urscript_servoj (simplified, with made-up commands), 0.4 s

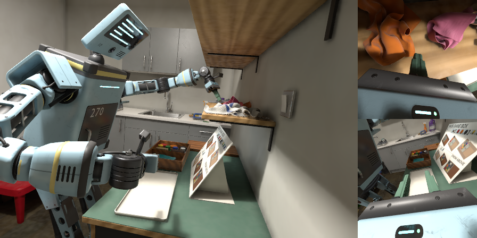R joints 50 65 -47 98 -30 68 -94, 407 -229 1021, -9 98 -17, 100 9 1, 39. L joints 117 55 -79 62 -83 75 -17, 646 449 1218, 56 -25 -79, -42 -91 0, 0. Torso joints 484. Base. Camera 613 -847 1259, -17 97 -15, 98 18 9
right: servoj([0.8683, 1.1266, -0.8274, 1.7129, -0.5253, 1.1848, -1.6380])
right: rq_move(165)
left: servoj([2.0349, 0.9599, -1.3712, 1.0856, -1.4496, 1.3087, -0.2955])
left: rq_move(255)
set_torso([0.484])
set_base([0.000, 0.000, 0.0000])

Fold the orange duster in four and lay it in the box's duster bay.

left: servoj([2.0326, 0.9272, -1.3790, 1.0509, -1.4718, 1.2972, -0.3088])
left: rq_move(206)
set_base([0.000, 0.000, -0.0002])
